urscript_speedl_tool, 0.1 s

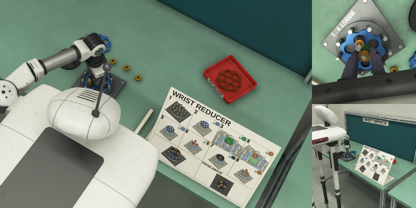R -105 1715 1034, 0 100 0, -49 0 87, 25. Base. Camera 1791, 7 88 48, 100 -7 0

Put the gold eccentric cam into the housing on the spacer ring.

speedl(in_tool([0.000, -0.001, 0.020, 0.00, 0.00, 0.00]), a=5)
rq_move(255)
set_base([0.000, 0.000, 0.00])
